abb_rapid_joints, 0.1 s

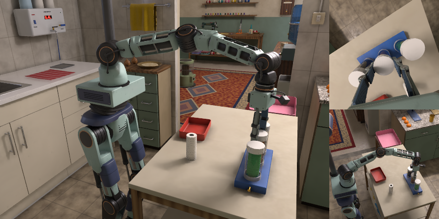R joints -19 77 -58 46 57 78 172, 710 -4 155, 0 0 -100, -21 -98 0, 58. Torso joints 451. Base. Camera 829 -948 627, -45 81 -37, 88 48 -2
MoveAbsJ [-18.7,76.5,-57.5,46.1,57.0,77.6,172.2], vmax, fine, tool0;
g_MoveTo 57.8;
Set_torso [451.2];
Set_base [0.0,0.0,0.0];

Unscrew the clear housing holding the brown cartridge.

MoveAbsJ [-18.2,75.8,-55.3,46.1,54.7,76.8,156.3], vmax, fine, tool0;
g_MoveTo 48.6;
Set_base [-0.2,0.1,0.0];
